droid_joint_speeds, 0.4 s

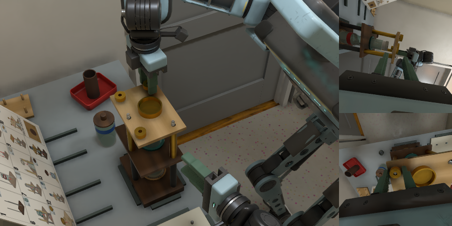R joints 141 35 -81 94 107 -107 -121, 512 -173 292, 0 0 -100, -7 100 0, 32. L joints 91 51 -55 114 130 -27 37, 528 68 272, 24 -97 0, -1 -1 100, 36. Torso joints 311. Camera 793 544 1066, -28 -59 -75, -90 43 -1

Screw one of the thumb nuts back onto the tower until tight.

[0.25, 0.01, -0.33, -0.01, 0.17, 0.19, 1.13, 0.86, 0.01, 0.00, 0.00, 0.00, 0.00, 0.00, 0.01, 0.67, -0.003]
